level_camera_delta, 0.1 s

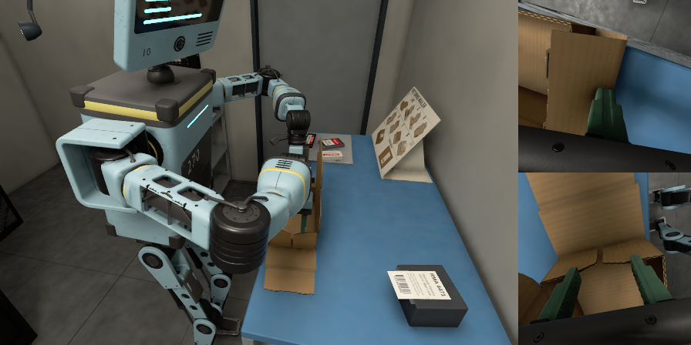R 69 591 630, -1 100 -1, -99 -1 17, 60. L 112 589 908, -5 97 -25, 16 26 95, 0. Base. Camera 672, -2 53 85, 100 4 0

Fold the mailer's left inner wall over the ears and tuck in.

R499513499500500501502 L497491467521500496501 B500500500
